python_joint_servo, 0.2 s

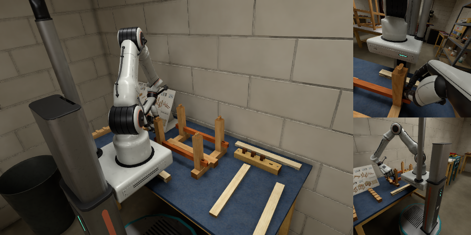R joints -37 36 106 -141 -99 74, 332 194 157, -5 -42 -91, -100 6 3, 0, tips 30 59 176, 31 82 176, 8 50 103, -13 47 96, -28 47 88. Torso joints 588. Base. Camera -316 -684 804, 61 64 -47, 68 -72 -10
arm.servo_j([-0.639, 0.630, 1.852, -2.464, -1.730, 1.295])
arm.gripper.move(0.000)
arm.move_thumb(0.030, 0.059, 0.176)
arm.move_index(0.031, 0.082, 0.176)
arm.move_middle(0.008, 0.050, 0.103)
arm.move_ring(-0.013, 0.047, 0.096)
arm.move_little(-0.028, 0.047, 0.088)
torso.move(0.588)
base.move(0.000, 0.000, 0.000)

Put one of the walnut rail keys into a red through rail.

arm.servo_j([-0.638, 0.637, 1.851, -2.469, -1.720, 1.288])
arm.move_thumb(0.033, 0.083, 0.165)
arm.move_index(0.029, 0.065, 0.169)
arm.move_middle(0.008, 0.051, 0.103)
arm.move_ring(-0.014, 0.047, 0.095)
arm.move_little(-0.027, 0.048, 0.088)
